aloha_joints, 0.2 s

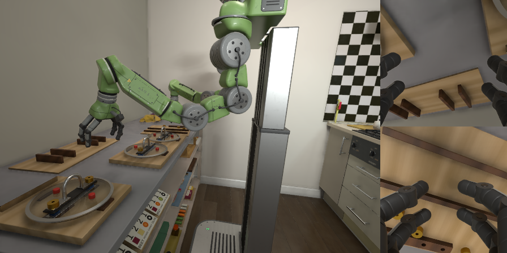R joints 25 -19 87 42 55 -141 2, 455 -373 91, 0 0 -100, 89 46 0, 31, tips 19 -24 146, 18 24 146, -18 23 147, -18 -24 146. L joints 26 -11 68 69 74 -145 -73, 518 336 150, 32 -13 -94, 39 92 0, 96, tips 18 56 146, 18 -56 146, -18 -55 147, -18 56 147. Torso joints 700. Base. Camera 71 898 344, 20 -96 -22, -98 -21 3
[0.450, -0.198, 1.181, 1.212, 1.285, -2.524, -1.278, 0.76, 0.018, 0.056, 0.146, 0.018, -0.056, 0.146, -0.018, -0.055, 0.147, -0.018, 0.056, 0.147, 0.441, -0.336, 1.510, 0.736, 0.963, -2.468, 0.041, 0.25, 0.019, -0.024, 0.146, 0.018, 0.024, 0.146, -0.018, 0.023, 0.147, -0.018, -0.024, 0.146, 0.700, 0.000, 0.000, 0.000]

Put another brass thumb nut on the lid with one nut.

[0.449, -0.198, 1.182, 1.212, 1.285, -2.525, -1.277, 0.76, 0.018, 0.056, 0.146, 0.018, -0.056, 0.146, -0.018, -0.056, 0.147, -0.018, 0.055, 0.147, 0.536, -0.225, 1.434, 0.671, 0.920, -2.409, 0.068, 0.25, 0.019, -0.024, 0.146, 0.018, 0.023, 0.146, -0.018, 0.023, 0.147, -0.018, -0.024, 0.147, 0.700, 0.000, 0.000, 0.000]
